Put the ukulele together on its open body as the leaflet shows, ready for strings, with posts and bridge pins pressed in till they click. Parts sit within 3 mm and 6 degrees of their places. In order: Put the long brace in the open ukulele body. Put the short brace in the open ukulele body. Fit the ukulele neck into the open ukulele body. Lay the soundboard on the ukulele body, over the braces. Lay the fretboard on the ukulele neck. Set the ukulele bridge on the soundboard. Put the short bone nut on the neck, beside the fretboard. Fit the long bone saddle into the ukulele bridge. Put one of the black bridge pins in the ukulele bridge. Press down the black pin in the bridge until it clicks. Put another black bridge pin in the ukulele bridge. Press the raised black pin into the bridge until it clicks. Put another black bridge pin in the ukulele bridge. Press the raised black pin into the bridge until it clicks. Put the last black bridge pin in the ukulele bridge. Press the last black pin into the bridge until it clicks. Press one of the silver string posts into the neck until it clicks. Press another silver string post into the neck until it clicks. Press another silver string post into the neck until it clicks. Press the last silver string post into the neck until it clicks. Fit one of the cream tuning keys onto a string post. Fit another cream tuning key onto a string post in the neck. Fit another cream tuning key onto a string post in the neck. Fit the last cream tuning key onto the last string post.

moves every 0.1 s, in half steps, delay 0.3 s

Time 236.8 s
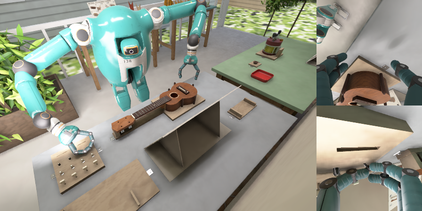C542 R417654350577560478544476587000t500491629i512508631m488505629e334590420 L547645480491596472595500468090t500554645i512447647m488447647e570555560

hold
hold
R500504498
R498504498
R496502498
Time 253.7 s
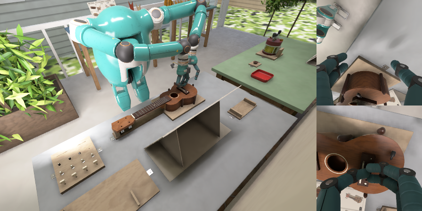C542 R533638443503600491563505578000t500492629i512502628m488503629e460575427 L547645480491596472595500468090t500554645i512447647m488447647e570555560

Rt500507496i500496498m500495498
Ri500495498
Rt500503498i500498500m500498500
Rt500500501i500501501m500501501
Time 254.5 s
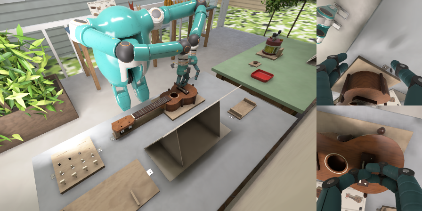C542 R533638443503600491563505578000t500494629i512502629m488502630e460575427 L547645480491596472595500468090t500554645i512447647m488447647e570555560

hold
hold
hold
hold
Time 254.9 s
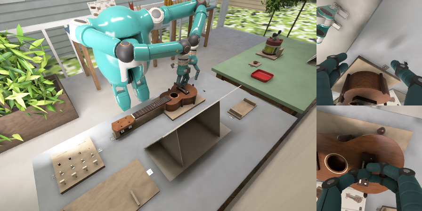C542 R533638443503600491563505578000t500494630i512503630m488503630e460575427 L547645480491596472595500468090t500554645i512447647m488447647e570555560

hold
hold
hold
hold
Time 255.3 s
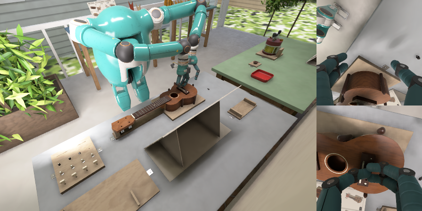C542 R533638443503600491563505578000t500494629i512503630m488503630e460575427 L547645480491596472595500468090t500554645i512447647m488447647e570555560

hold
hold
hold
hold
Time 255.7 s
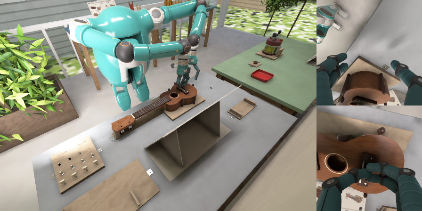C542 R533638443503600491563505578000t500494629i512503630m488503630e460575427 L547645480491596472595500468090t500554645i512447647m488447647e570555560

hold
hold
hold
hold
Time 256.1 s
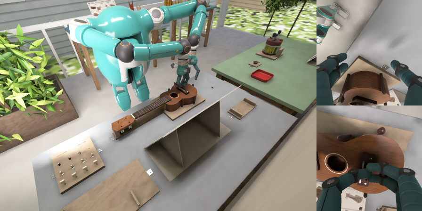C542 R533638443503600491563505578000t500494629i512503630m488503630e460575427 L547645480491596472595500468090t500554645i512447647m488447647e570555560

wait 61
R500498500
R500486500t500500499i500501500m500501500
R496470496t500496500i500505501m500505501
R478462482500504500500t500492501i500510501m500510501
R456462467502510500500t500492500i500510501m500510500
R432472447502516500500t500494500m500507500e442486430
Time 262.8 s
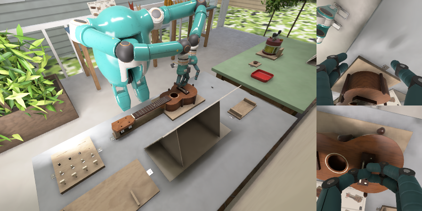C542 R533637443503600491563505578000t500494629i512503630m488503630e460574426 L547645480491596472595500468090t500554645i512447647m488447647e570555560

R414482431502518502500e422492420
R405492424504520502500e410500422
R403498425504520500500
R405500424502520500500
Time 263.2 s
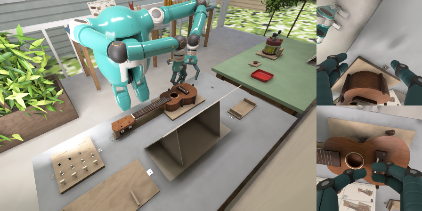C542 R524629436503600491568504573010t500486630i512513631m488513630e452571416 L547645480491596472595500468090t500554645i512447647m488447647e570555560

R404504422502518502500
R403508423502518502500
R403508425502518502500
R405510424502516500500e395494476
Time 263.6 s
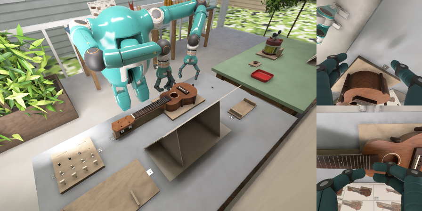C542 R502628420503600493579502562013t500485629i512514631m488514631e430571400 L547645480491596472595500468090t500554645i512447647m488447647e570555560

R405510424502516500500
R405512424502516502500
R405514424502516502500
R405512424502516500500
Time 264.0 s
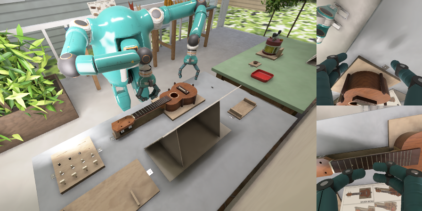C542 R481630403502600494586501551013t500485629i512514631m488514631e406572392 L547645480491596472595500468090t500554645i512447647m488447647e570555560

R405514424502516500500
R405516424500516500500
R405516424500516500500
R405518424502516502500e438486517
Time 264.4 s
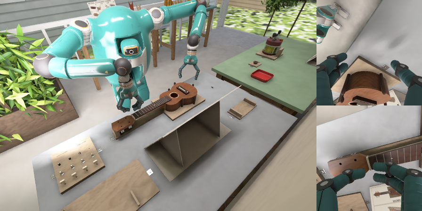C542 R460632386502600496592500540013t500485629i512514631m488514631e384571392 L547646480491596472595500468090t500554645i512447647m488447647e570555560

R405520424502518502500
R405522424500520500500
R405524426500520500500
R407528428502518502500
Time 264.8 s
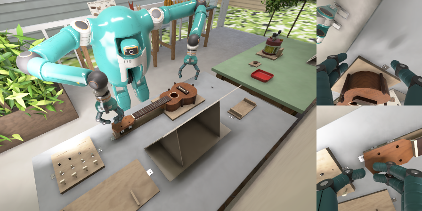C542 R439636369501600497596500529013t500484629i512514631m488514631e368569395 L547645480491596472595500468090t500554645i512447647m488447647e570555560

R414532431502518502500
R429536442500516500500
R445538456498514500500
R465534474
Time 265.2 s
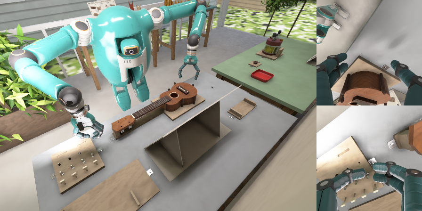C542 R418641353500600499599500514013t500484629i512514631m488514631e359569399 L547645480491596472595500468090t500554645i512447647m488447647e570555560

R482526486500504500500
R493514493
hold
R500500500
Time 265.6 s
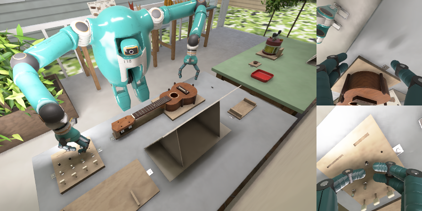C542 R405649343500600499600500504013t500484629i512514631m488514631e359573399 L547645480491596472595500468090t500554645i512447647m488447647e570555560

hold
R500502500
R500512500e502498498
R500522502
R500520502
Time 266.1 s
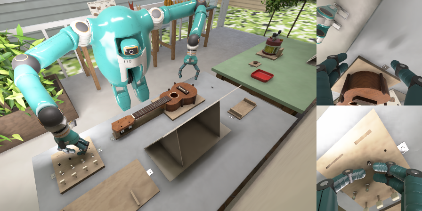C542 R404651342500600499600500504013t500484629i512514631m488514631e359574399 L547645480491596472595500468090t500554645i512447647m488447647e570555560

R498516500
hold
R500504500
hold
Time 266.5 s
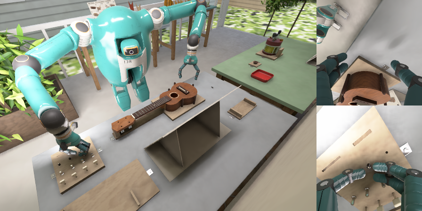C542 R404654342500600499600500504013t500484629i512514631m488514631e359575399 L547645480491596472595500468090t500554645i512447647m488447647e570555560

hold
Rt500505500i500496500m500496500
Rt500506500i500495500m500495500
Rt500506500i500495500m500495500
Rt500504500i500495500m500495500
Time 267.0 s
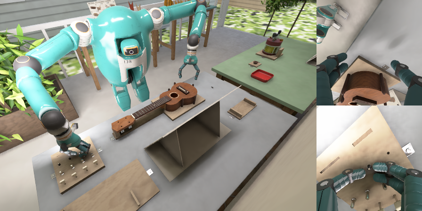C542 R404656342500600499600500504013t500485630i512514631m488514631e360576399 L547645480491596472595500468090t500554645i512447647m488447647e570555560

Rt500503500i500495500m500495500
Rt500499500i500499500m500498500
Rt500501498i500498498m500500499
Rt500503497i500497497m500500498
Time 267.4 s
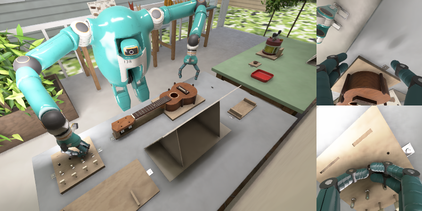C542 R404656342500600499600500504001t500490630i512510632m488508631e360576399 L547645480491596472595500468090t500554645i512447647m488447647e570555560

hold
R500494500i500496498m500498499
R500490500m500499500
R500488500
